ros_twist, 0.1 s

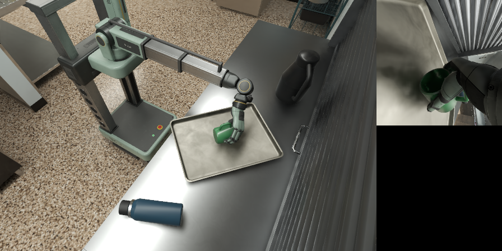R 844 -168 40, -40 -43 -81, 73 -68 0, 72, tips 15 -3 125, 21 83 125, 4 85 125, -13 84 122. Camera 973 -710 886, -30 48 -82, 86 52 -1

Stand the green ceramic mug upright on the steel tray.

twist: {linear: {x: -0.008, y: -0.003, z: 0.068}, angular: {x: 0.11, y: -0.01, z: -0.08}}
gripper: {position: 0.055}
thumb: {thumb_x: 0.000, thumb_y: -0.012, thumb_z: 0.001}
index: {index_x: -0.001, index_y: -0.018, index_z: -0.001}
middle: {middle_x: 0.001, middle_y: -0.019, middle_z: -0.001}
ring: {ring_x: -0.001, ring_y: -0.014, ring_z: 0.000}
